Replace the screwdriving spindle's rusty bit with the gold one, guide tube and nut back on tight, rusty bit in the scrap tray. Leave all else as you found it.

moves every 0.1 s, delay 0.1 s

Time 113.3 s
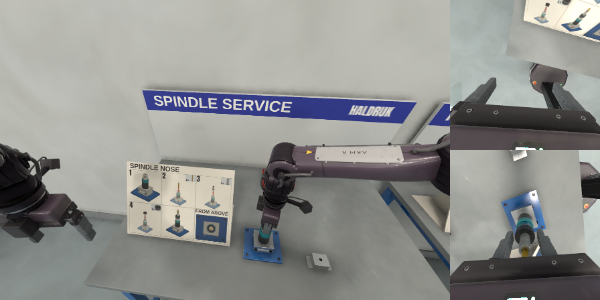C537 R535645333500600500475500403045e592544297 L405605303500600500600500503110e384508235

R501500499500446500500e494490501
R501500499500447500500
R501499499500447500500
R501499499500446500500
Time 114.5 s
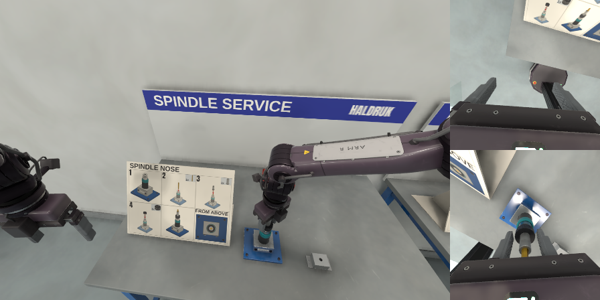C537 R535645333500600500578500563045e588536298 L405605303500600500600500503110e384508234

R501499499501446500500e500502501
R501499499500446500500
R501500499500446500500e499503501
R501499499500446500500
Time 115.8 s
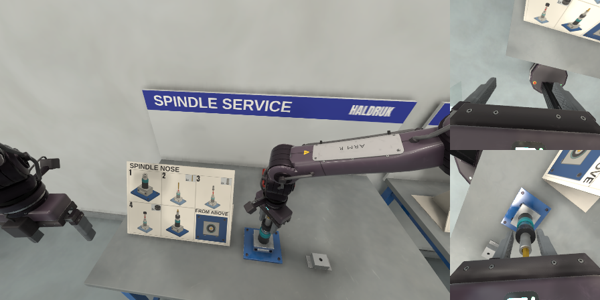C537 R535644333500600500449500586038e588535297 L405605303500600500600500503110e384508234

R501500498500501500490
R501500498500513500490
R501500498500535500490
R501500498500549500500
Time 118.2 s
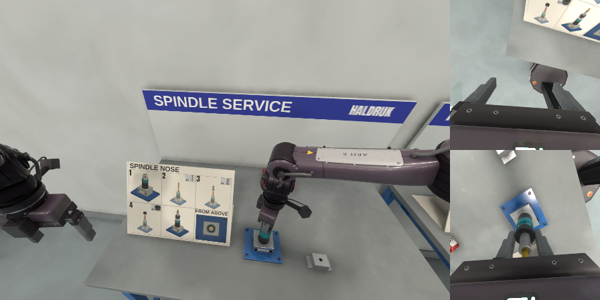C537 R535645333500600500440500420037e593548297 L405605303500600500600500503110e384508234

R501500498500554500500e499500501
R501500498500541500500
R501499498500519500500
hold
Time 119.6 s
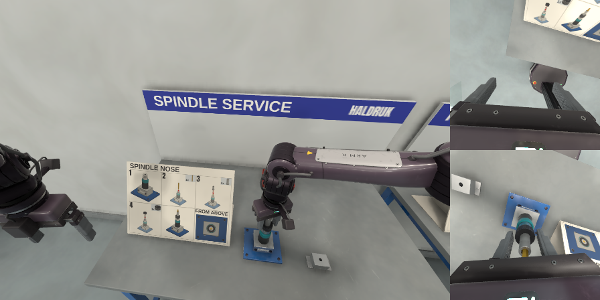C537 R534645333500600500405500469045e593549297 L405605303500600500600500503110e384508235

R501499498500448500500
R501499499500447500500e496489501
R501499499500446500500
R500499499500446500500
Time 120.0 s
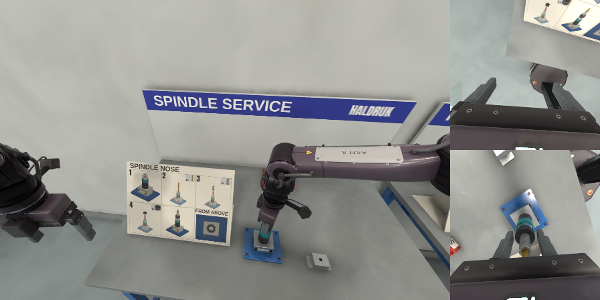C537 R535645333500600500455500411045e592545297 L405605303500600500600500503110e384508234

R501500499501446500500e494489501
R501500499501446500500
R501499499500446500500
R501499499500446500500
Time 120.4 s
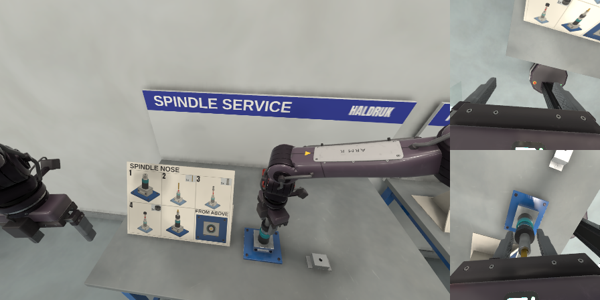C537 R535645333500600500537500407045e590540298 L405605303500600500600500503110e384508235

R501499499500447500500
R500499499500447500500e496496501
R500500499500446500500e499501501
R501500499500446500500
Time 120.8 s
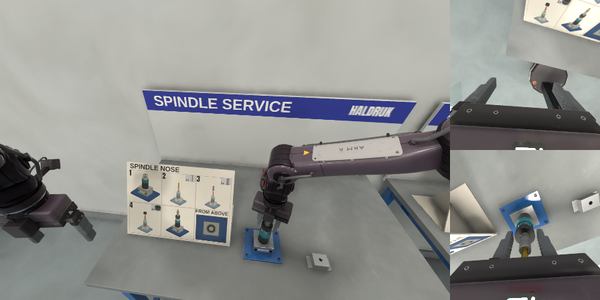C537 R534645333500600500593500464045e588537298 L405605303500600500600500503110e384508235

R502499499501447500500e500502500
R501499498501446500500
R501500498500446500500e500503501
R501499499500446500500
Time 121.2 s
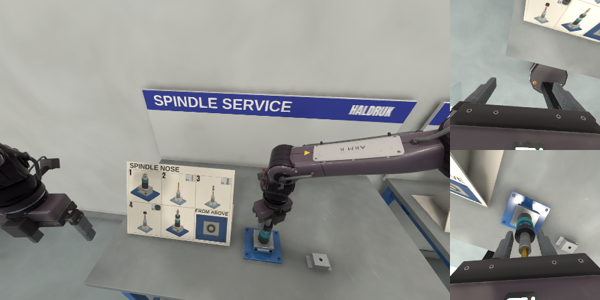C537 R535645333500600500589500546045e588536297 L405605303500600500600500503110e384508234

R501500499500447500500e498499501
R500499499500446500500e500503501
R501499499500446500500
R501500499500446500500e499502501
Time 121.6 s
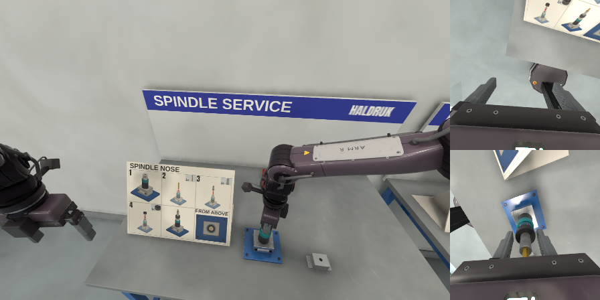C537 R535645333500600500526500596045e589537298 L405605303500600500600500503110e384508234

R501500499500446500500
R501500499500450500500e500503501
R501499499500469500500
hold
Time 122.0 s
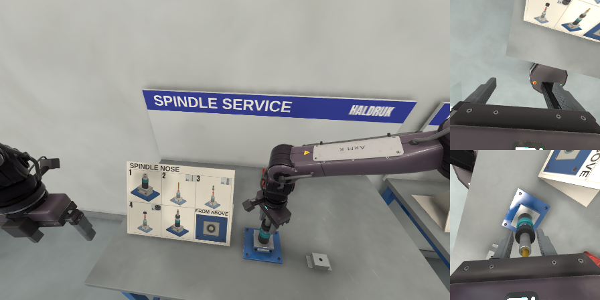C537 R535645333500600500452500588045e588537298 L405605303500600500600500503110e385508234

hold
R500499499500500500460
R500499499500500500460
R501499499500500500460
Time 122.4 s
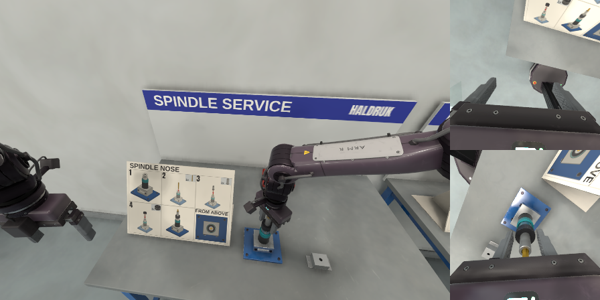C537 R535645333500600500449500586045e588537298 L405605303500600500600500503110e384508234

hold
R501500498500500500462
hold
R501500498500504500500
R501500498500524500500
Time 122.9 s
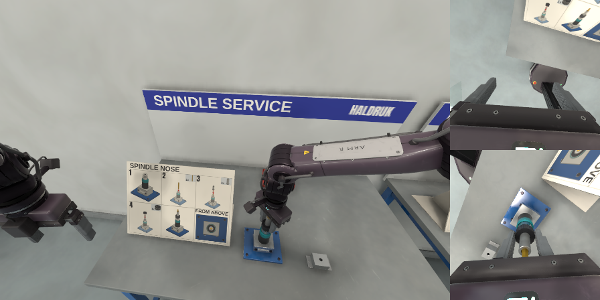C537 R535645333500600500449500586037e588537298 L405605303500600500600500503110e385508234

R501500498500544500500
R501500498500552500500
R501500498500554500500
R501500498500554500500
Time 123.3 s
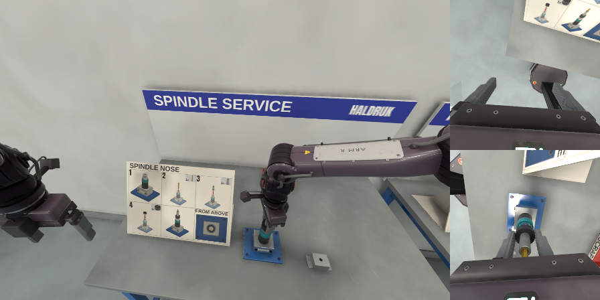C537 R535645333500600500503500600037e590541297 L405605303500600500600500503110e384508234

R501500498500554500500
R501500498501554500500e504510500
R501500498501554500500
R501500498500554500500
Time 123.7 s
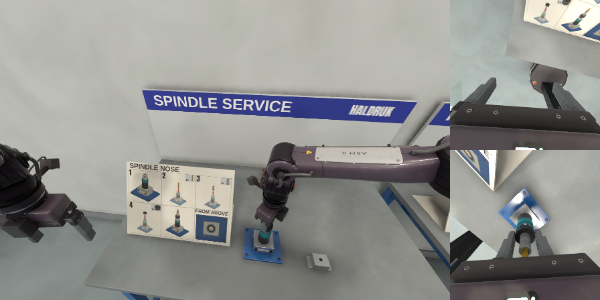C537 R535645333500600500576500565037e593546297 L405605303500600500600500503110e384508234

R501500498500554500500e500506501
R501500498500554500500e498497501
R501500498500554501500
R501500498500554501500e498501501
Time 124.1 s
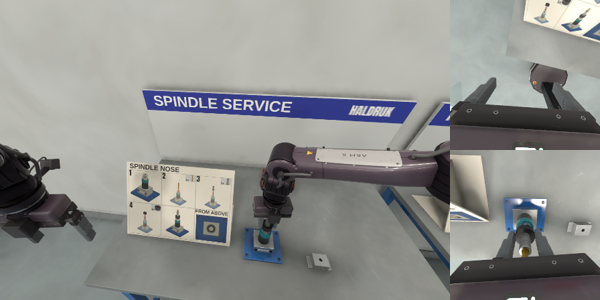C537 R535645333500600500599500487037e593548297 L405605303500600500600500503110e384508234

R501500498500554501500e498498501
R501500498500553501500
R501500498500553501500e500501500
R501500498500554501500e500499500
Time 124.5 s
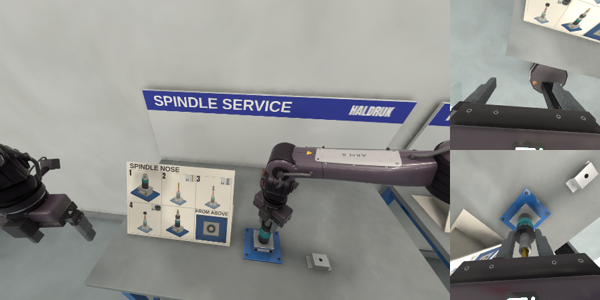C537 R535645333500600500557500418037e593549297 L405605303500600500600500503110e384508234

R501500498500554500500e499502501
R501500498500554500500e498498501
R501500498500552500500
R501500498500541500500
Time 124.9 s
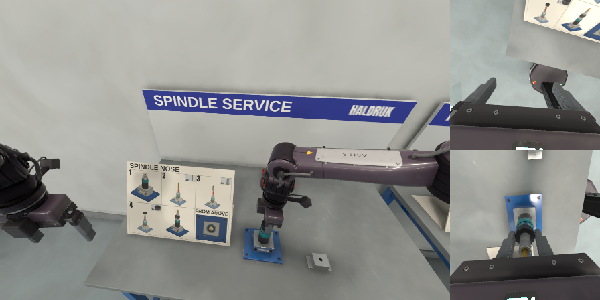C537 R535645333500600500478500403037e593548297 L405605303500600500600500503110e384508234

R501500498500529500500e499503501
R501500498500523500500e498494501
R501500498500523500500
R501500499500523500500e499500501
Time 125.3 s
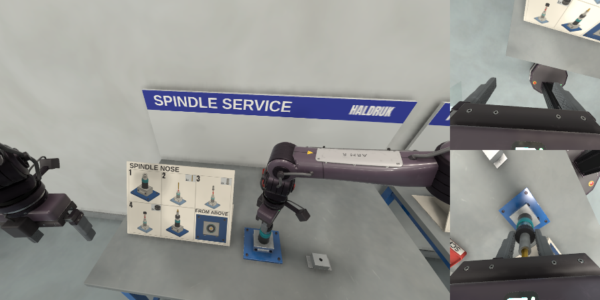C537 R535645333500600500433500425037e593548297 L405605303500600500600500503110e384508234

R501500499500523500500
R501500499500524500500
R501500499500522500500
R500499499501514500500
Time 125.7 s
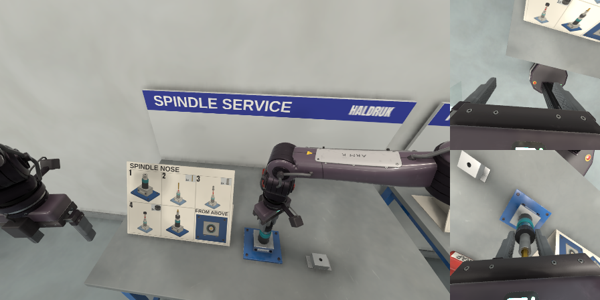C537 R535645333500600500412500453038e593549297 L405605303500600500600500503110e384508235

hold
R501499499
hold
R501499499500501500519
hold
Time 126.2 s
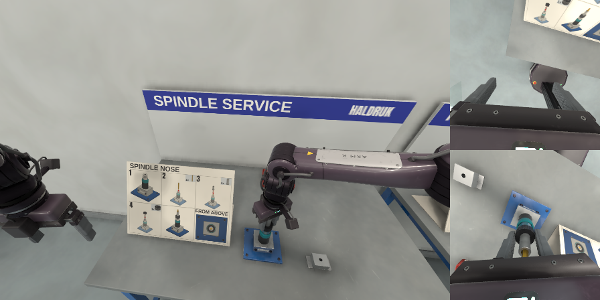C537 R535645333500600500407500463037e594550297 L405605303500600500600500503110e384508234

hold
hold
hold
hold
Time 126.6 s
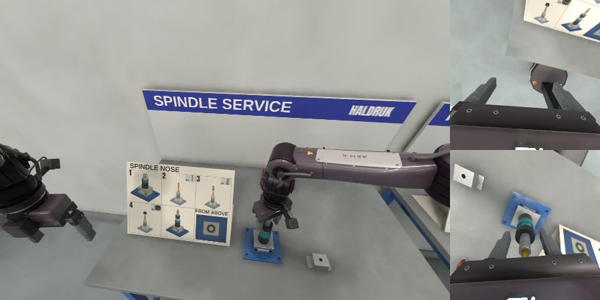C537 R535645333500600500407500463056e594550297 L405605303500600500600500503110e384508234

R500499499
R500492499e499491500
R501482499e497481499
R501469499e498472496
R501459498e499468493
